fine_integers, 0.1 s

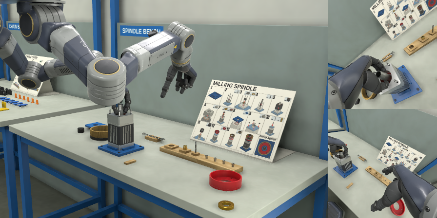R 464 -350 1152, -8 33 -94, 97 25 0, 96, tips 15 -12 123, 24 106 124, 6 106 126, -10 41 66, -22 39 59. L 523 -2 1020, 0 0 -100, -100 -1 0, 29, tips 15 -25 124, 24 -69 125, 6 -69 126, -10 -40 66, -21 -39 60. Base. Camera -468 -1222 1382, 70 68 -22, 70 -71 1
46353,-34971,115236,-17381,-22579,-3141,9600,1454,-1236,12251,2376,10553,12438,581,10612,12585,-976,4065,6564,-2172,3943,5923,52315,-186,102003,22274,-22120,-1,2891,1512,-2528,12412,2359,-6914,12509,612,-6924,12555,-1002,-4041,6593,-2132,-3904,5966,0,0,0

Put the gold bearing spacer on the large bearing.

46351,-34981,115236,-17387,-22588,-3143,9600,1460,-1237,12250,2380,10555,12458,586,10628,12583,-977,4067,6571,-2088,3974,5925,52273,-199,102903,22271,-22124,12,4335,1512,-1792,12411,2359,-7550,12508,611,-7561,12458,-1008,-4044,6534,-2106,-3907,5980,0,-2,1
